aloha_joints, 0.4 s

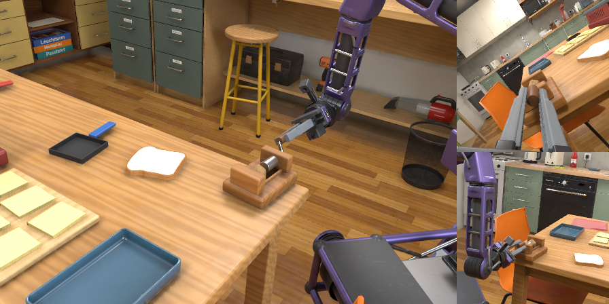R joints 57 65 -6 108 -100 -97 -136, 394 -215 819, 76 65 0, 51 -60 -62, 17. Torso joints 62. Camera 690 556 1258, -19 -84 -51, -98 19 5
[1.003, 1.138, -0.109, 1.890, -1.746, -1.687, -2.374, 0.21, 0.062]

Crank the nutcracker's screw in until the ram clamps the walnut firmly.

[0.973, 1.195, -0.136, 1.808, -1.715, -1.717, -1.561, 0.00, 0.062]
